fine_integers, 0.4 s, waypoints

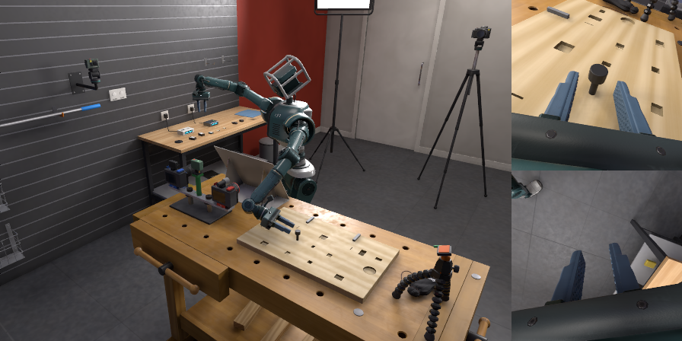R 490 -443 338, 0 0 -100, 94 -35 0, 30. L 284 720 79, -73 60 -31, 63 77 0, 43. Base. Camera 795 2021 969, -24 -88 -40, -96 27 -1
49026,-44337,33795,25833,17869,-63,2971,28350,72013,7858,-6428,-18032,-4712,4251,0,0,0

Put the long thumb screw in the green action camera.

49021,-44337,33794,25834,17870,-65,2971,25584,74492,6636,-6489,-18052,-4632,4251,-4,-2,0
